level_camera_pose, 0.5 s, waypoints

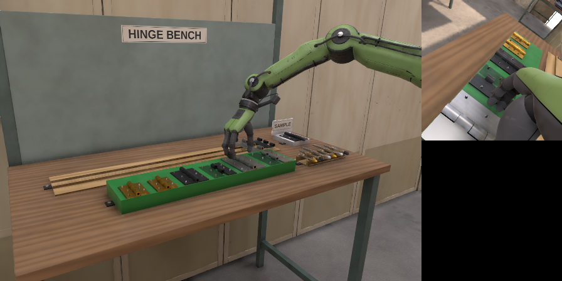R 104 352 1028, 11 99 0, -78 8 -62, 62, tips 15 9 124, 24 85 125, 7 85 126, -10 40 66. Base. Camera 431, 1 29 96, 100 -2 0
R526588507511599500422508438062t500500500i500500500m500500500r500500500 B500500500

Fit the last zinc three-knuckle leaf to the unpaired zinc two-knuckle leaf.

R535587517510599507451511413061i500501500
